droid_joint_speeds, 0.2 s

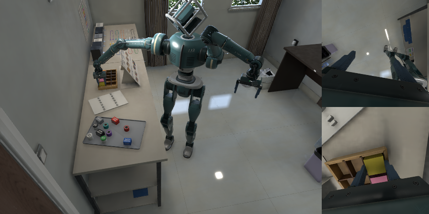R joints 30 84 -85 42 -46 53 -92, 193 -751 851, 0 1 -100, 55 -83 -1, 50. L joints 140 -10 110 108 44 71 99, 313 475 1216, 0 0 -100, 0 -100 0, 110. Torso joints 500. Base. Camera 1389 388 1984, -67 -30 -68, -40 92 0

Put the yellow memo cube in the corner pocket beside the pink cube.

[-0.01, -0.02, 0.00, -0.03, 0.02, 0.00, -0.02, 0.63, 0.00, 0.00, 0.00, 0.00, 0.00, 0.00, 0.00, 0.00, 0.000, 0.000, 0.000, 0.00]
